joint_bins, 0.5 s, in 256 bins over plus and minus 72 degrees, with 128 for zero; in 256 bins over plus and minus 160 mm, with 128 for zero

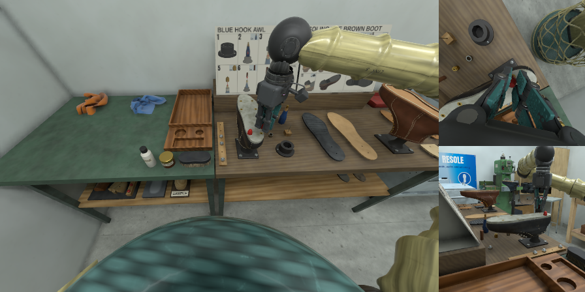R joints 111 44 94 126 113 96 -147, 530 -90 181, 0 0 -100, -77 64 0, 12. Torso joints 456. Camera 128 10 502, 66 9 -75, 13 -99 0

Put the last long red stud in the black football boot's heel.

126 128 126 130 126 126 129 0 128
